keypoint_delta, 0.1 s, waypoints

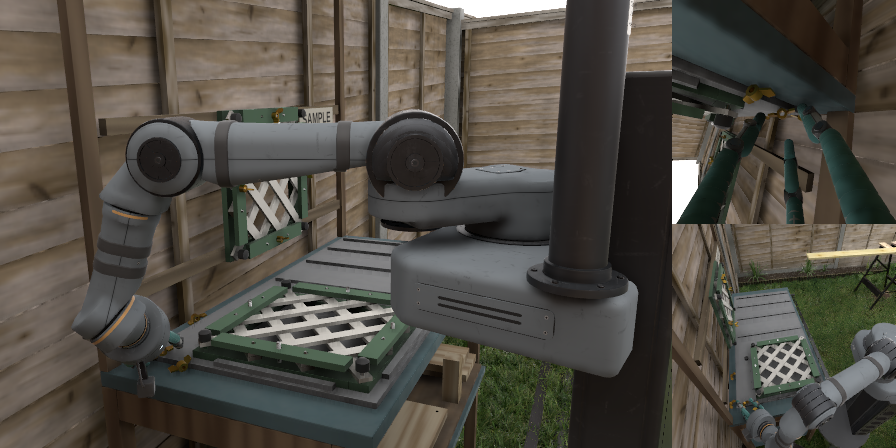R -330 435 958, -9 52 85, -51 71 -49, 59. Base. Camera 476, 0 22 98, 100 1 0

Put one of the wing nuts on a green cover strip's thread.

R500501503498501499498501499 B500500500
